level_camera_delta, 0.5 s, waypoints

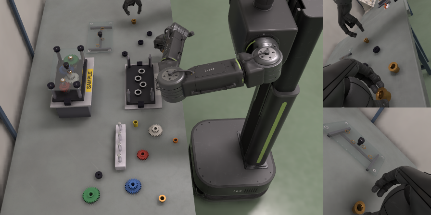R -132 1106 1394, 0 100 0, -100 0 -5, 35, tips 13 15 105, 20 63 106, 5 63 105, -9 33 56, -18 33 50. L 16 1123 1151, 0 100 0, 58 0 -81, 18, tips 13 -24 104, 20 -55 105, 5 -54 105, -8 -34 54, -18 -33 48. Base. Camera 1173, 0 80 60, 100 0 0

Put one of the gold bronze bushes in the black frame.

R500499499500500500501t500499500i500500500m500500500r500500500l499500500 L483471392500511499485t501490497i500505499m500506498r500500497l500500497 B500500500
